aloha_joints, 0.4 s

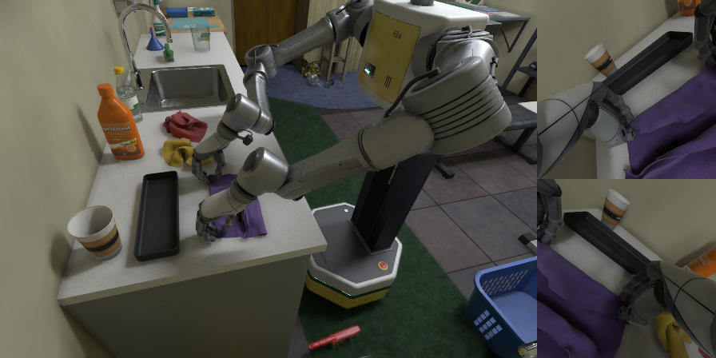R joints 67 18 -77 85 31 -75 86, 702 86 934, 1 3 -100, 100 3 2, 14, tips 16 36 134, 25 65 136, 7 66 135, -12 67 131. L joints 85 63 -120 100 28 -29 100, 709 291 934, 1 -3 -100, -100 8 -2, 15, tips 16 -35 134, 25 -66 135, 7 -66 136, -11 -67 131. Torso joints 791. Base. Camera 727 755 1505, -23 -72 -66, -96 28 3
[1.479, 1.098, -2.100, 1.748, 0.493, -0.498, 1.751, 0.14, 0.016, -0.035, 0.134, 0.025, -0.066, 0.135, 0.007, -0.066, 0.136, -0.011, -0.067, 0.131, 1.172, 0.312, -1.348, 1.477, 0.535, -1.309, 1.504, 0.13, 0.016, 0.036, 0.134, 0.025, 0.065, 0.136, 0.007, 0.066, 0.135, -0.012, 0.067, 0.131, 0.791, 0.000, 0.000, 0.000]

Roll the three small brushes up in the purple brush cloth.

[1.471, 1.095, -2.097, 1.741, 0.489, -0.495, 1.751, 0.14, 0.016, -0.035, 0.134, 0.025, -0.066, 0.135, 0.007, -0.066, 0.136, -0.011, -0.068, 0.131, 1.166, 0.305, -1.352, 1.463, 0.528, -1.299, 1.503, 0.14, 0.016, 0.035, 0.134, 0.025, 0.066, 0.136, 0.007, 0.066, 0.135, -0.012, 0.067, 0.131, 0.791, 0.000, 0.000, 0.000]
